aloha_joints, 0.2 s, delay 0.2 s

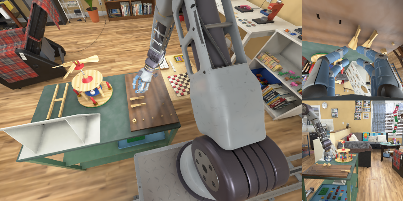R joints -2 51 106 49 41 124, 735 146 111, -13 49 -86, -97 -26 -1, 19, tips 18 -18 147, 18 18 146, -18 18 147, -18 -18 146. Torso joints 504. Base. Camera 230 174 703, 55 -13 -82, -22 -98 0
[-0.041, 0.892, 1.854, 0.858, 0.719, 2.167, 0.15, 0.018, -0.018, 0.147, 0.018, 0.018, 0.146, -0.018, 0.018, 0.147, -0.018, -0.018, 0.146, 0.504, 0.000, 0.000, 0.000]

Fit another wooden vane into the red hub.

[-0.047, 0.896, 1.991, 1.231, 0.557, 2.050, 0.16, 0.018, -0.018, 0.147, 0.018, 0.018, 0.146, -0.018, 0.018, 0.147, -0.018, -0.018, 0.146, 0.504, 0.000, 0.000, 0.000]
